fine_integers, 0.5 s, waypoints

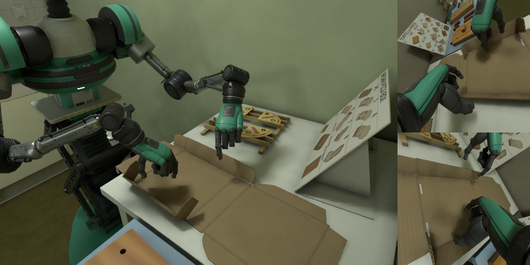R 487 -21 850, -7 -5 -100, 70 71 -8, 47, tips 14 4 123, 15 90 124, 6 43 74, -10 40 66, -21 39 60. L 581 160 889, 1 -1 -100, -44 90 -1, 47, tips 15 -5 123, 15 -90 123, 6 -44 74, -10 -40 66, -21 -39 59. Base. Camera 968 -349 1317, -60 62 -50, 74 68 -4
48675,-2091,85028,-11820,-28591,1129,4729,1427,414,12337,1479,8951,12423,592,4334,7441,-955,4009,6611,-2126,3911,5982,58122,16010,88881,-7042,30546,-201,4673,1525,-489,12265,1528,-8962,12335,620,-4361,7414,-984,-3979,6563,-2149,-3888,5926,0,0,0

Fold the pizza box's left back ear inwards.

49239,-1912,83253,-13897,-27476,1424,4735,1408,406,12334,1476,8948,12425,594,4334,7450,-960,4008,6616,-2107,3913,5991,63458,17314,90133,-11382,28304,-2596,4663,1528,-464,12262,1524,-8881,12329,621,-4361,7408,-991,-3994,6532,-2114,-3901,5920,17,9,5
